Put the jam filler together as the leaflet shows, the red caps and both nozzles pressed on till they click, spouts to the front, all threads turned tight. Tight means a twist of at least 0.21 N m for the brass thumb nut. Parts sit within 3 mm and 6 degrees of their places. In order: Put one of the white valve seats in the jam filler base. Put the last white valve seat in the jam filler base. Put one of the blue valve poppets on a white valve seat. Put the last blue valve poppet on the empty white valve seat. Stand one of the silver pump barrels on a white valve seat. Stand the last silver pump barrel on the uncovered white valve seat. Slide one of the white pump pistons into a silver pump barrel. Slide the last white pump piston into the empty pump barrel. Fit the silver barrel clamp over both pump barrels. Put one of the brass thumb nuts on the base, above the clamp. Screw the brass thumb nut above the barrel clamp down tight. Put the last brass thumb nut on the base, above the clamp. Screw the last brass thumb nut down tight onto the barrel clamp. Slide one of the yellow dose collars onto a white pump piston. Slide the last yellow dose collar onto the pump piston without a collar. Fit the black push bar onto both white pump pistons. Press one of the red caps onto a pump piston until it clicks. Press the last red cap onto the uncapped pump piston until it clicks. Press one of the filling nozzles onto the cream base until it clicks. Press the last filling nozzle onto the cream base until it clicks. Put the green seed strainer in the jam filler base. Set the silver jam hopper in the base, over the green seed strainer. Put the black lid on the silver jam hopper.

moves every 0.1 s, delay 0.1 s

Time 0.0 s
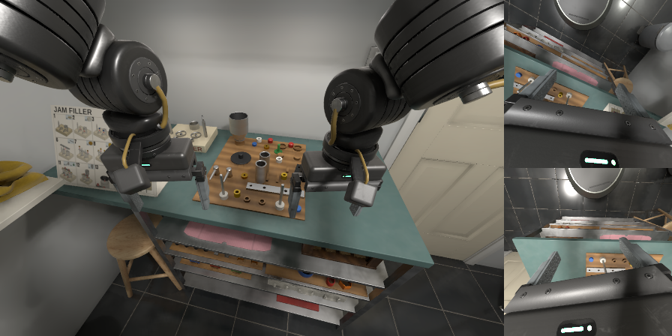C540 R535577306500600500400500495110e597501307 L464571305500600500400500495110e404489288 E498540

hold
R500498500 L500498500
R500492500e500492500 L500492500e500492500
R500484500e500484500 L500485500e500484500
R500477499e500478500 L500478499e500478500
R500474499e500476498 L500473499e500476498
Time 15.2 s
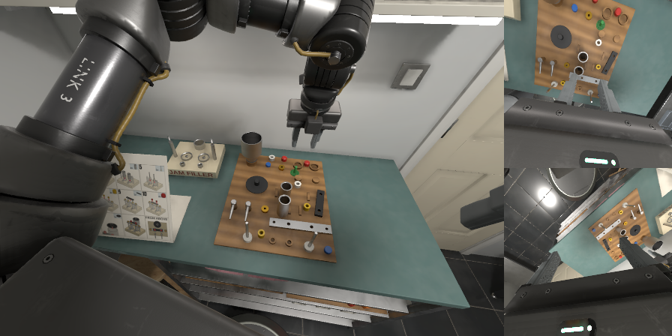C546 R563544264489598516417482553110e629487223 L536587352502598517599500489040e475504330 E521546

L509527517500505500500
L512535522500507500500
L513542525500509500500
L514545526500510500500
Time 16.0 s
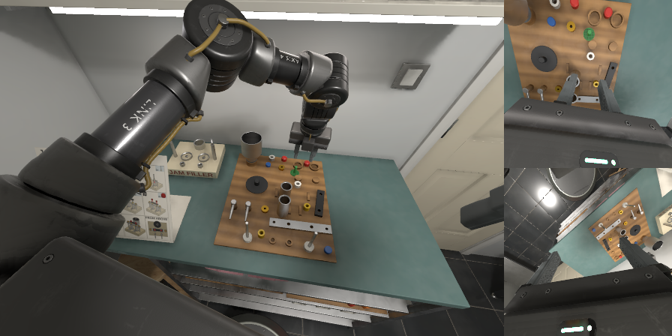C546 R563544264489598516417482553110e629487223 L544616369505599516595500469040e486526336 E521546

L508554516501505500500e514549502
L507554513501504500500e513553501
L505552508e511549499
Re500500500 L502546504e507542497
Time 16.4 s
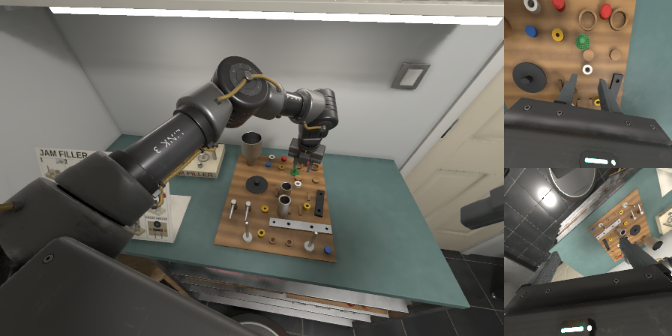C546 R563544264489598516417482553110e629487223 L548638376506599516592500462040e493546336 E521546

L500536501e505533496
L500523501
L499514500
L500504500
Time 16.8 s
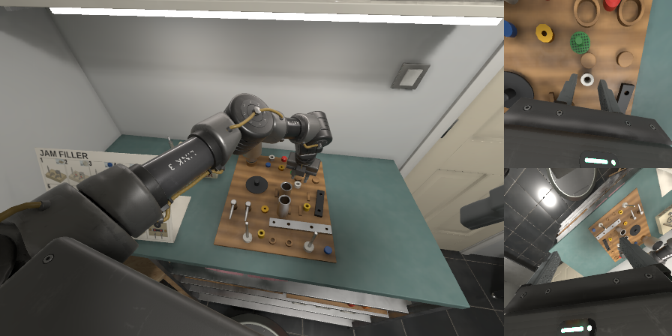C546 R563544264489598516417482553110e629487223 L548653377506599516592500461040e496560335 E521546

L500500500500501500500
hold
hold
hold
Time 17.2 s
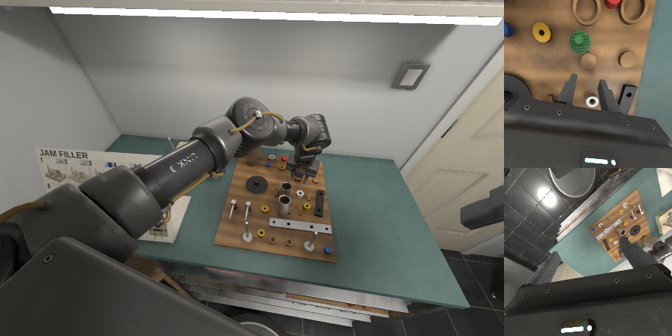C546 R563544264489598516417482553110e629487223 L548654377507598516592500460040e496561335 E521546

hold
L500490499
L500478499
L500464500500500499500
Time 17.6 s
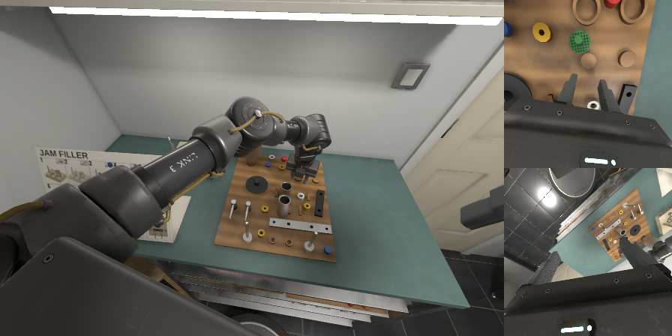C546 R563544264489598516417482553110e629487223 L548653377506599516592500460040e496560335 E521546

L500456499500501499500
L500450496500506500500
L500452491500512501500
L500463487499517500500
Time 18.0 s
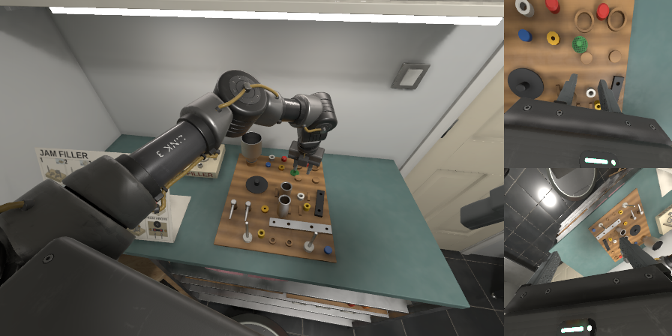C546 R563544264489598516417482553110e629487223 L549636377508598516590500457040e492547337 E521546

L500476486499519500500
L500488485499520500500
L500494486500520500500
L501500485500520500500
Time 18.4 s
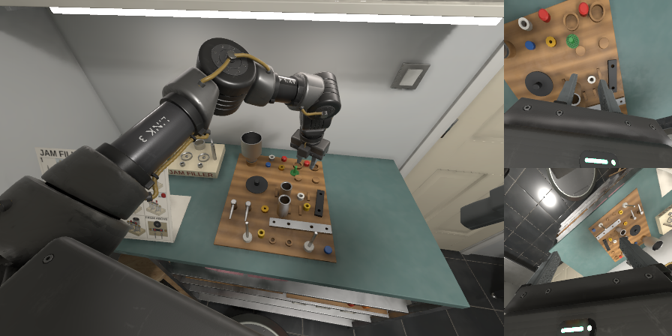C546 R563544264489598516417482553110e629487223 L549625371511598513577500436040e487536339 E521546

L501504485500519500500
L501511485500519500500
L500518486500519500500
L500533487499517500500
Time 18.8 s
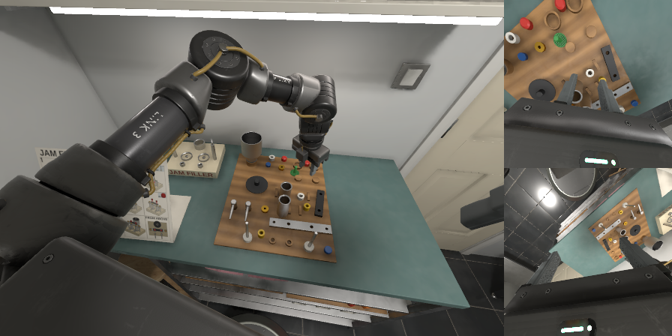C546 R563544264489598516417482553110e629487223 L549626365515598510556500417040e484535340 E521546

L500545490499514500500
L500550493500509500500
L500546497
L500537499
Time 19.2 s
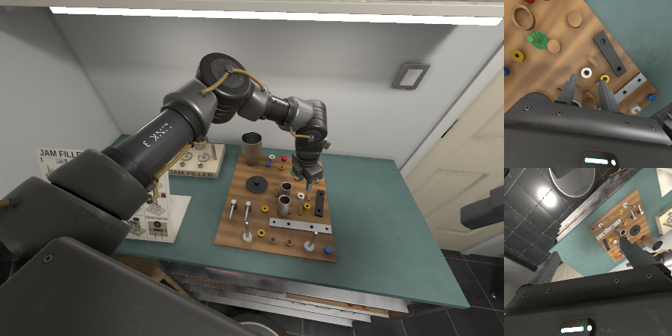C546 R563544264489598516417482553110e629487223 L549642361516599506538500407040e485545341 E521546

L499526500
L499512500
hold
L500500500
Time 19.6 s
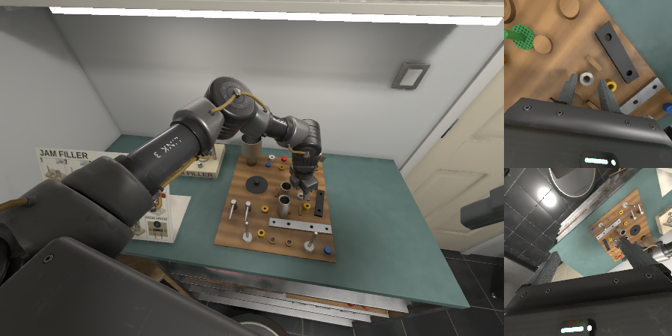C546 R563544264489598516417482553110e629487223 L549654360516598506537500407040e486553341 E521546

hold
hold
L500505501
L499511502
L499513501
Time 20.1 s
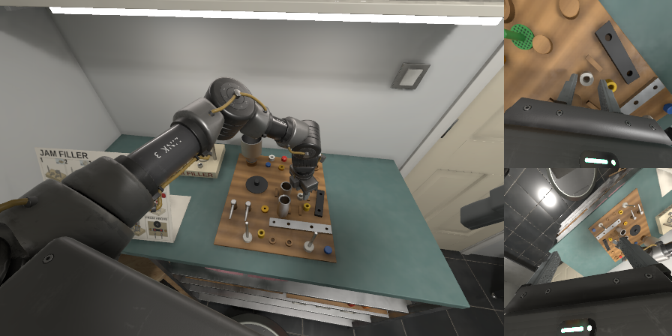C546 R563544264489598516417482553110e629487223 L549655361516598507537500407040e486554341 E521546

L500511500
L500506500
hold
hold
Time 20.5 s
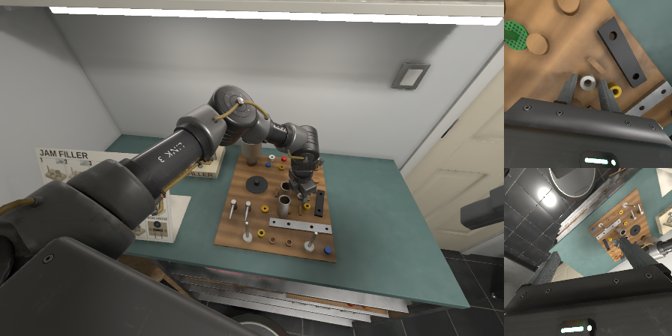C546 R563544264489598516417482553110e629487223 L549659361516598507537500407040e487557340 E521546

L500500500500500500479
L500500500
hold
hold
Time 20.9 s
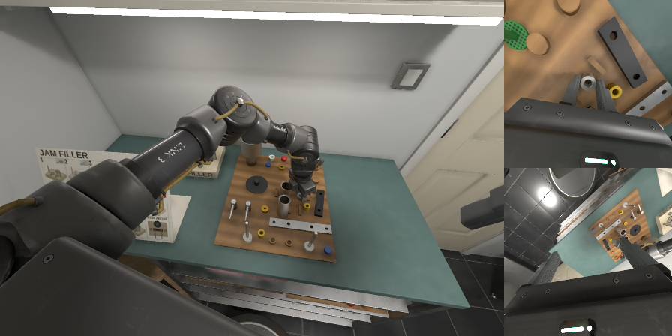C546 R563544264489598516417482553110e629487223 L549659361516598507537500407027e487558340 E521546

hold
hold
L500500500500500500492
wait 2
L500490500e500489500
L500478500
L499464500
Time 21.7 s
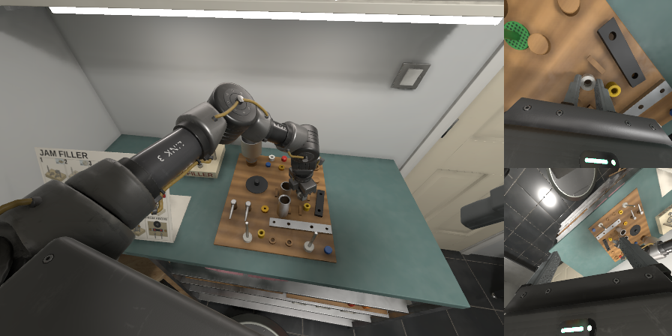C546 R563544264489598516417482553110e629487223 L549657361516598507537500407026e487556340 E521546

L496455501499499500500
L487451505499495500500
L476453510500491500500
L464460516500487501500
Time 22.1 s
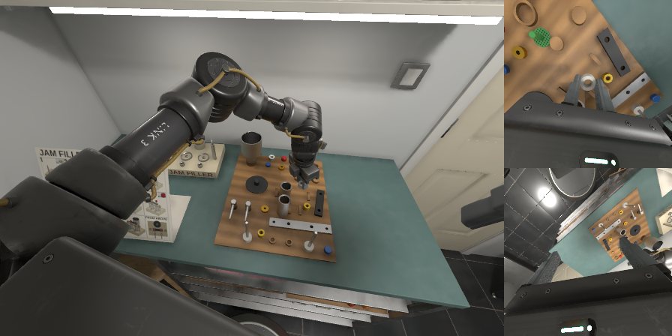C546 R563544264489598516417482553110e629487223 L546639362516598507542500409026e482543342 E521546

L456468519499484501500
L450477521499481500500
L447482522500480500500
L446488522500480500500e458487506
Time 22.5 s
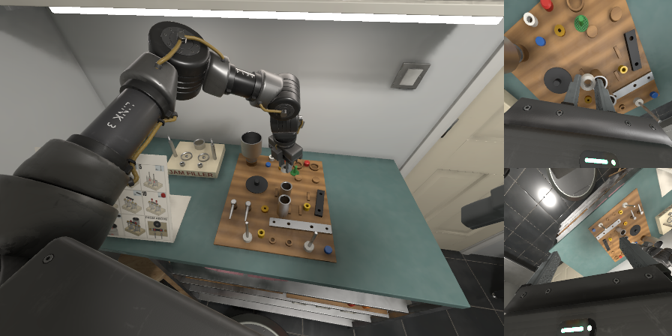C546 R563544264489598516417482553110e629487223 L527626370514598511562500422026e466533346 E521546

L447490522500480501500e460490504
L447493522500480501500e459495503
L448494522500481500500e460498502
L446495523500480500500
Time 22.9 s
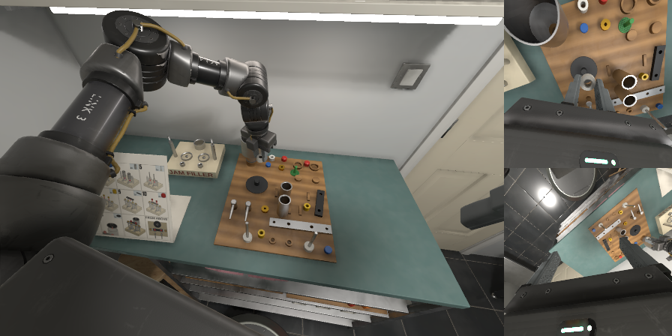C546 R563544264489598516417482553110e629487223 L506623379510598514581500442026e448529348 E521546

L446494523500480500500
L446494522500480501500
L446494522500480501500
L447494521500480500500
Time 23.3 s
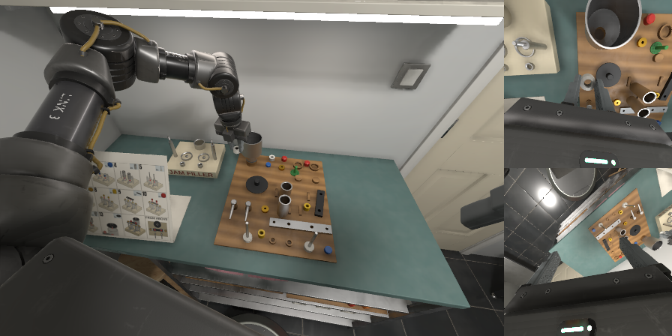C546 R563544264489598516417482553110e629487223 L481620389505599516596500471026e429529348 E521546

L447494521500480500500e472499495
L447495522500480500500e475498494
L446496522500480501500
L446497522500480501500
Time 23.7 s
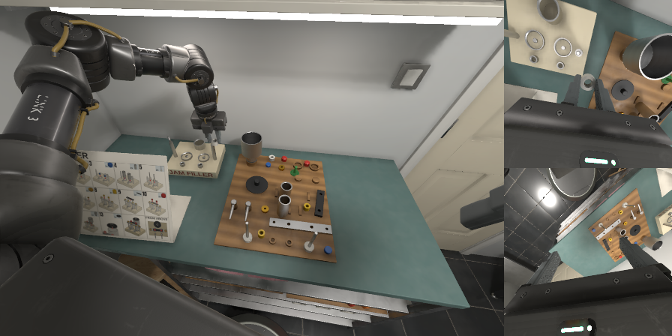C546 R563544264489598516417482553110e629487223 L461618397501599517600500496026e420529346 E521546

L448499521500480500500
L447503521501480500500
L448508521501481501500e487517500
L454516518500483501500
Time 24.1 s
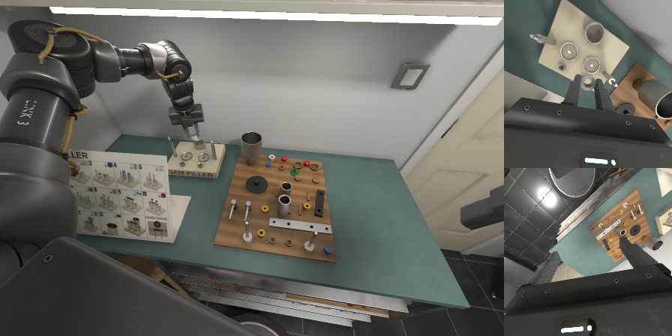C546 R563544264489598516417482553110e629487223 L439618406496599517597500524026e412532344 E521546

L462523515500486501500
L476524510501491501500
L489520505501496500500
L497511501
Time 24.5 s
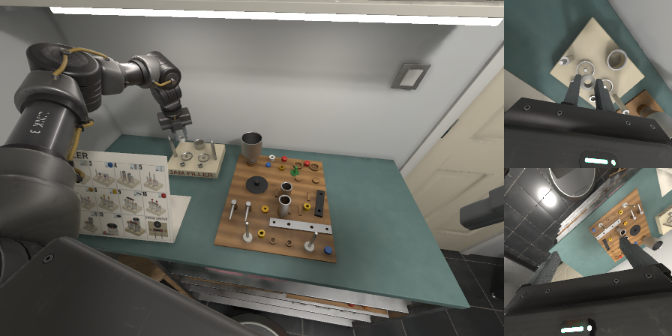C546 R563544263489598516417482553110e629487223 L426627411493598516591500541026e411540345 E521546

L500504499500500500500
hold
hold
hold
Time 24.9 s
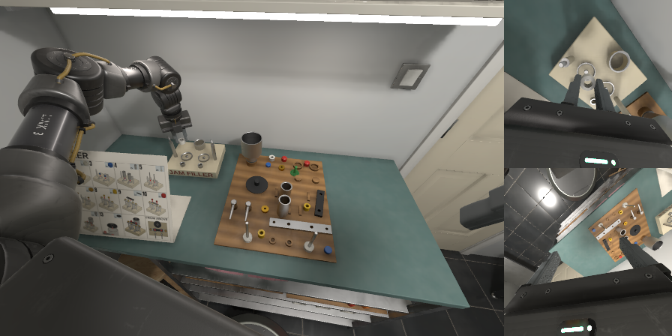C546 R563544264489598516417482553110e629487223 L425629411493598516591500541026e410542346 E521546

hold
hold
L501499500
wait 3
L500510500
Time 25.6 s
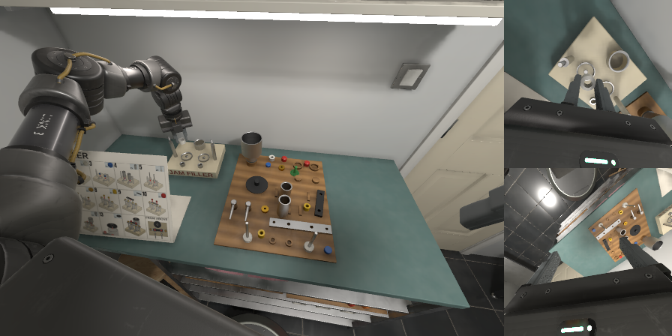C546 R563544264489598516417482553110e629487223 L426629411493598516591500541026e411542346 E521546

L499521499
L499532498500499500500
L499536499
L499533500
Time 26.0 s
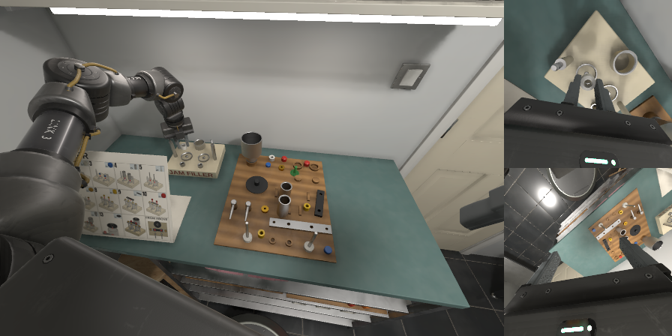C546 R563544264489598516417482553110e629487223 L425639411492599515591501542026e411546346 E521546

L500525500
L501518500
L500514499
L500508499
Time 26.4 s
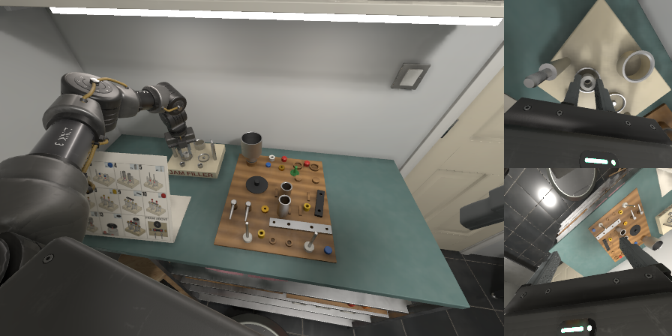C546 R563544264489598516417482553110e629487223 L425649411493599515591500542026e413553347 E521546

hold
L500501500
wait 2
L500501500500500500510
L500501500500500500509
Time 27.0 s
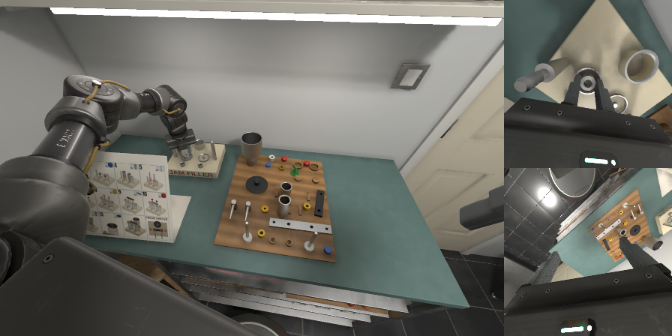C546 R563544264489598516417482553110e629487224 L425650411493598516591500542026e413555347 E521546

hold
hold
L500496501
L500486501
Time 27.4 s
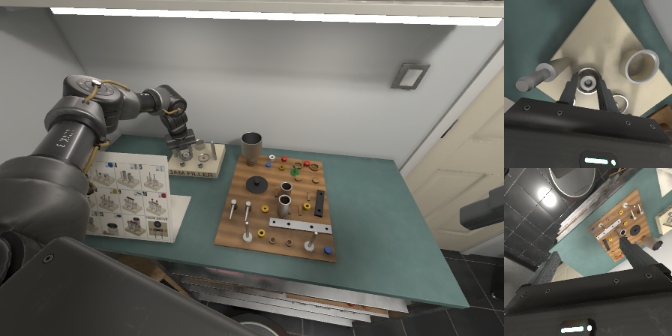C546 R563544264489598516417482553110e629487224 L425650411493598516591500542035e413555347 E521546

L500477500500496500500
L499473498500490500500
L498475497499484499500
L498481497498481499500
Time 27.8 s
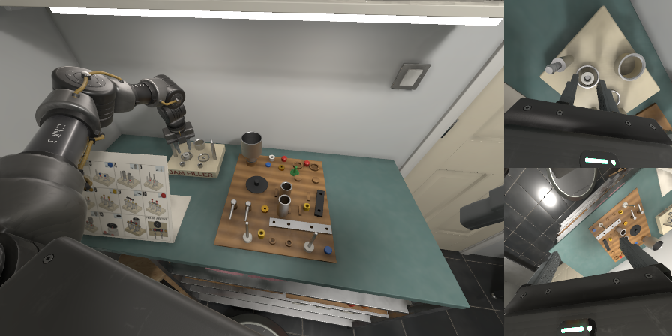C546 R563544264489598516417482553110e629487223 L425641410491598515587500550035e412550347 E521546

L499486498498480499500
L498488499499480500500
L498487498499480499500
L498486497499480499500e506493501
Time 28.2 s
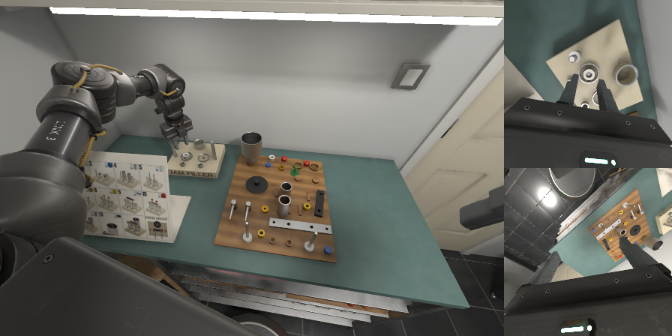C546 R563544264489598516417482553110e629487223 L424635410489599510569500572035e413548347 E521546

L498486497499480499500e509492502
L499486498499479499500
L499487498499480499500
L498488497499480499500
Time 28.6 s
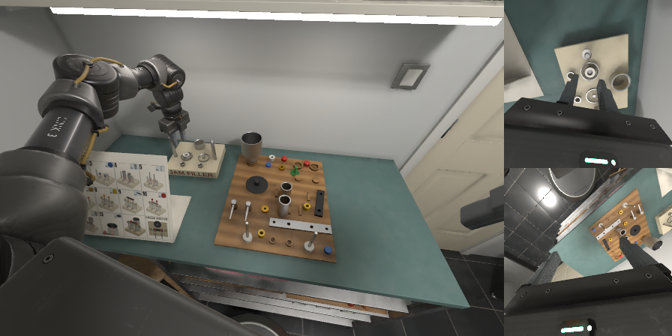C546 R563544264489598516417482553110e629487223 L424629409489599506545500589035e416545348 E521546

L498487497500480499500e506492501
L499486497500480499500e505489500
L499486497500480499500e506488500
L499486498500480499500
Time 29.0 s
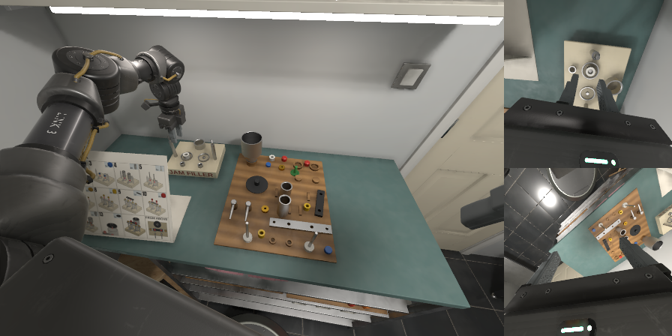C546 R563544264489598516417482553110e629487223 L423624408489599502518500598035e418542348 E521546

L499487498499480499504
L499487498500480498500e505494501
L499490498500484499500e501493499
Le502495500
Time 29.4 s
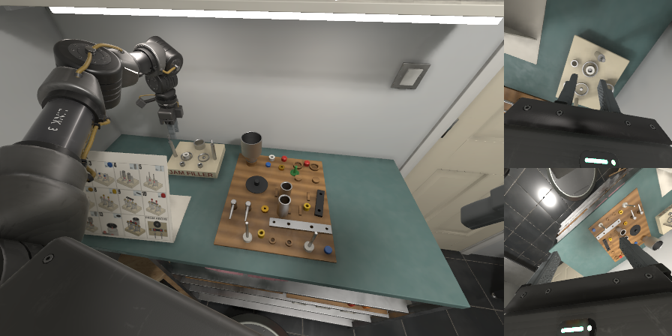C546 R563544264489598516417482553110e629487223 L422618407491600499489500599039e420539348 E521546

hold
hold
hold
hold
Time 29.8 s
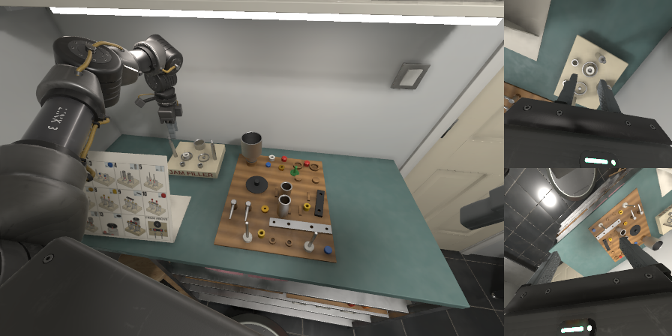C546 R563544264489598516417482553110e629487223 L422618407491600499486500599039e421538348 E521546

hold
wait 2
B500500499
B500500492
B500500479
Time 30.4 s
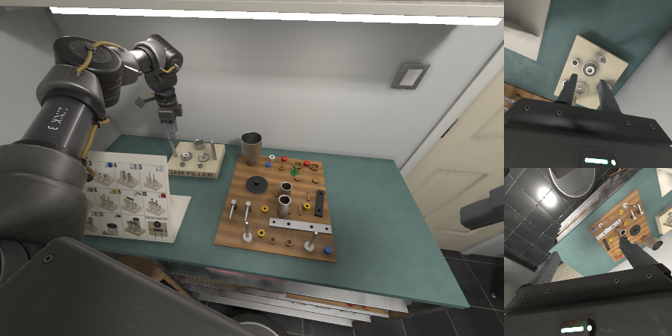C546 R563544264489598516417482553110e629487224 L422618407491600499486500599039e421538348 E521546

L502499500 B500500464
B500500450
R503500498 L504499500 B500500439
L503499500500500500500 B500500431
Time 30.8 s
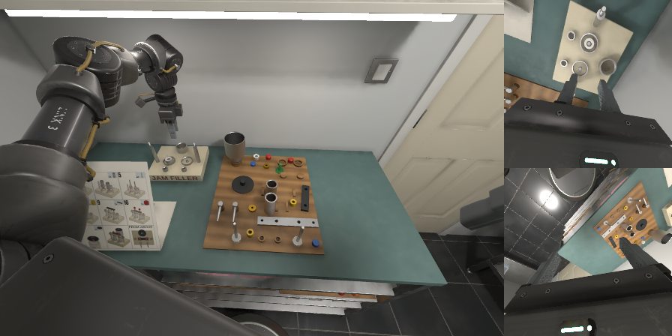C546 R563544263490598516417483553110e629487226 L423618407491600499486500599039e418538346 E521546

B500500428
B500500425
B500500429
B500500433
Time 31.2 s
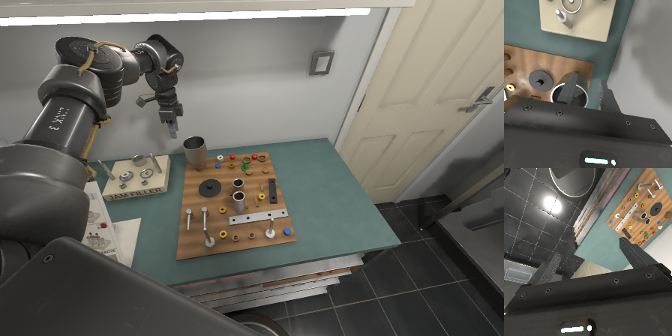C546 R563544263489598516417482553110e629487227 L423618407491600499486500599039e418538346 E521546

B500500442
B500500453
R499500500 B500500466
L497501500 B500500480
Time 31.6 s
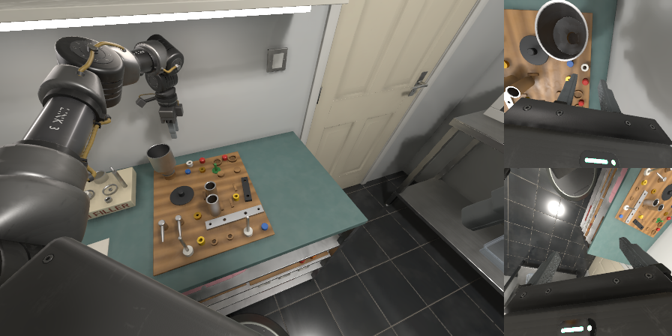C546 R563544263489598516417482553110e629487225 L423618407491600499486500599039e419538347 E521546

R498500501
L497501499
L498500500
hold
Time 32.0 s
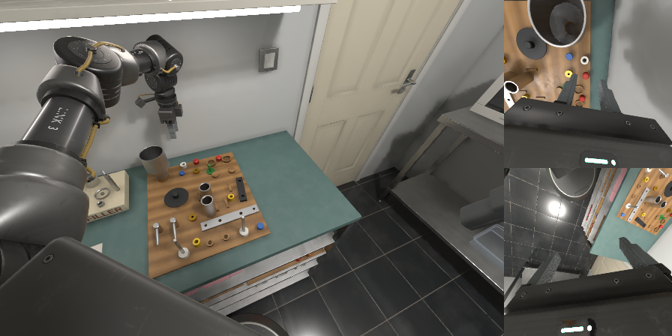C546 R563544264489598516417482553110e629487223 L422618407491600499486500599039e421538348 E521546

hold
hold
L502502500500492499500
L503504501500485499500
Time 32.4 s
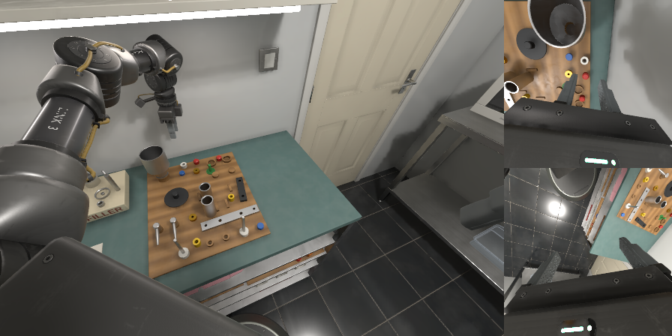C546 R563544264489598516417482553110e629487223 L422618407491600499485500599039e420538348 E521546

L502505500500481499500e504502501
L501505499501481499500
L500505498501480499500
L499506498501480498500e497503500
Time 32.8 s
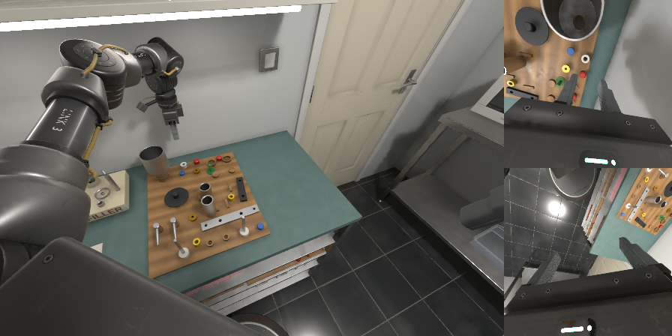C546 R563544264489598516417482553110e629487223 L423620407494600497456500590039e421540349 E521546

L498506499501480498500
L498506498501481499500
L499506498501481499500
L499506498501481499500
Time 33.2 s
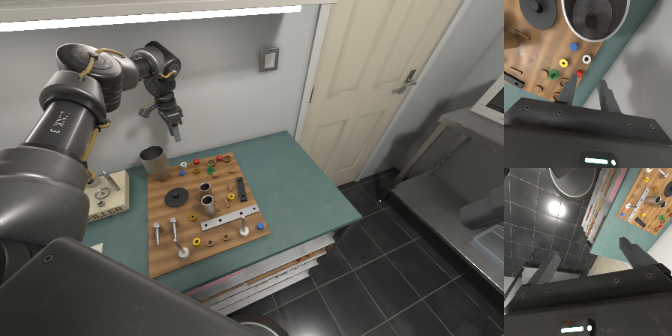C546 R563544264489598516417482553110e629487223 L423622406496600497436500576039e420541348 E521546

L499506499501480499500e495502499
L499507499501480499500e495502499
L499510499501481499500e494505499
L499513498501481499500
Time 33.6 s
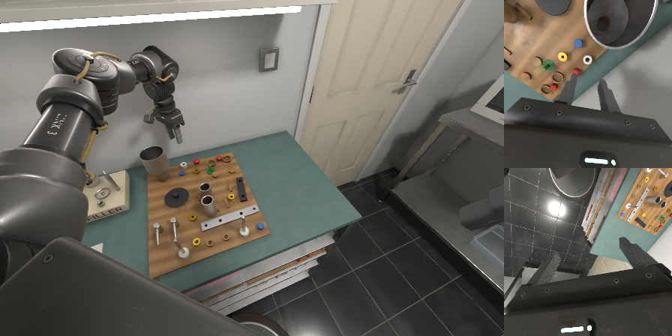C546 R563545264489598516417482553110e629487223 L422626406498600498417500555039e417543348 E521546

L498516498501481499500
L498520499501481499500
L499529499501481500500
L499537499501482500500
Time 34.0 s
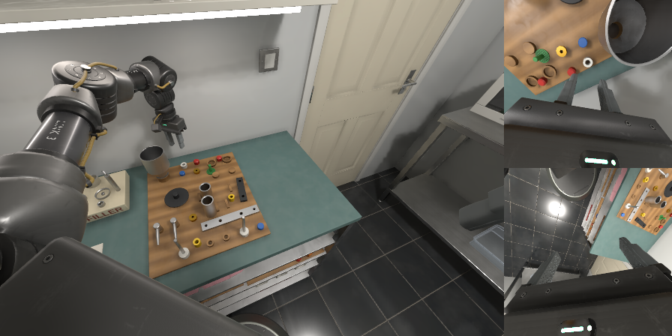C546 R563545264489598516417482553110e629487223 L422633405500600499405500530039e414548347 E521546

L499542499501487500500
L499544499501493500500
L500536500
L500525500
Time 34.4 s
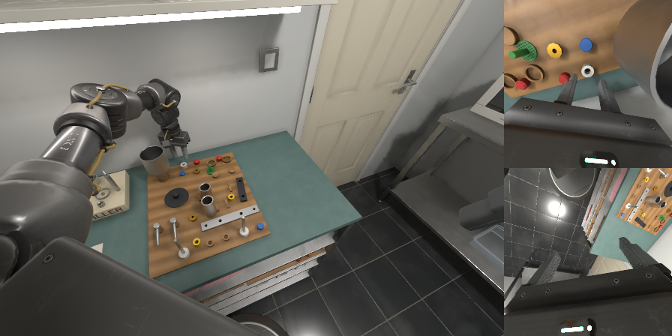C546 R563545263489598516417482553110e629487223 L421652405499600499401500515039e415561348 E521546

L500512500
hold
L500500500
hold
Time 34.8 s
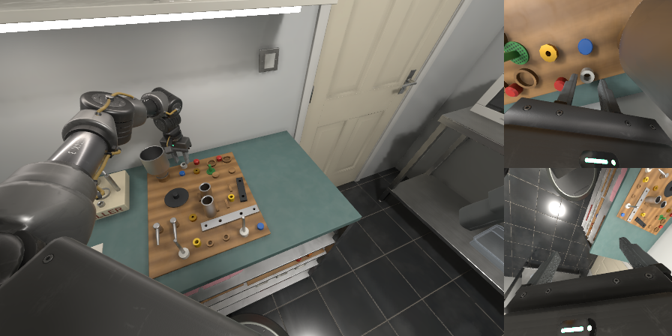C546 R563545264489598516417482553110e629487223 L421655405500600500401500515039e416563348 E521546

hold
L501505499500499499500
L502510499
L501512499
L501510499
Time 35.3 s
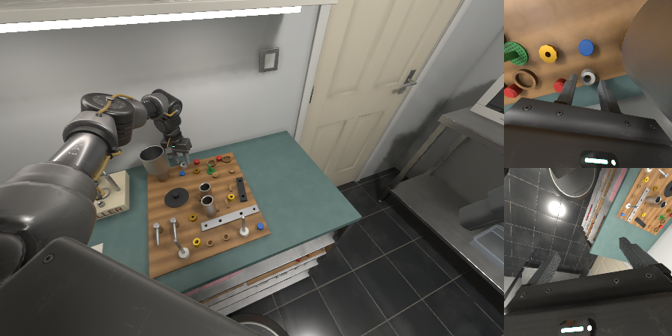C546 R563545264489598516417482553110e629487223 L422657404500600500401500514039e416565348 E521546

hold
L500502500
hold
L500500500500500500479
